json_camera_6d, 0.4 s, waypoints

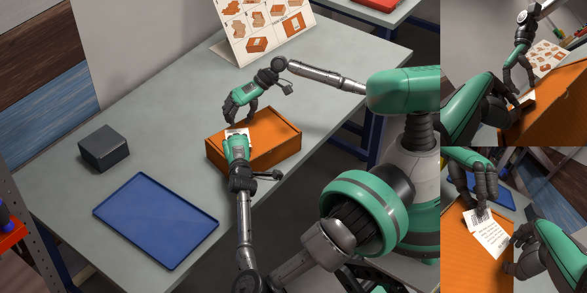R 63 -81 1853, -16 76 63, -90 15 -41, 36, tips 16 22 124, 21 72 125, 4 72 126, -12 73 121, -28 75 110. L 62 -2 1775, -2 -2 100, 10 99 3, 0, tips 15 -35 123, 17 -50 124, 7 -44 73, -10 -40 65, -21 -39 59. Base. Camera 2140, -6 -71 -70
{"right": {"position": [0.063, -0.081, 1.853], "rotation": [0.405, 0.633, -0.660, -0.901, 0.154, -0.406], "gripper": 0.036, "thumb": [0.016, 0.022, 0.124], "index": [0.021, 0.072, 0.125], "middle": [0.004, 0.072, 0.126], "ring": [-0.012, 0.073, 0.121], "little": [-0.028, 0.075, 0.110]}, "left": {"position": [0.062, -0.002, 1.775], "rotation": [0.995, -0.098, 0.022, 0.097, 0.995, 0.026], "gripper": 0.000, "thumb": [0.015, -0.035, 0.123], "index": [0.017, -0.050, 0.124], "middle": [0.007, -0.044, 0.073], "ring": [-0.010, -0.040, 0.065], "little": [-0.021, -0.039, 0.059]}, "base": [0.000, 0.000, 0.000]}

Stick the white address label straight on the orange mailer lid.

{"right": {"position": [0.063, -0.074, 1.859], "rotation": [0.405, 0.628, -0.665, -0.901, 0.150, -0.407], "gripper": 0.038, "thumb": [0.018, 0.019, 0.125], "index": [0.021, 0.073, 0.125], "middle": [0.004, 0.072, 0.126], "ring": [-0.013, 0.073, 0.121], "little": [-0.028, 0.076, 0.109]}, "left": {"position": [0.061, -0.002, 1.777], "rotation": [0.995, -0.098, 0.021, 0.098, 0.995, 0.026], "gripper": 0.000, "thumb": [0.017, -0.052, 0.118], "index": [0.020, -0.033, 0.117], "middle": [0.007, -0.044, 0.068], "ring": [-0.010, -0.040, 0.061], "little": [-0.020, -0.039, 0.055]}, "base": [0.000, 0.000, 0.000]}
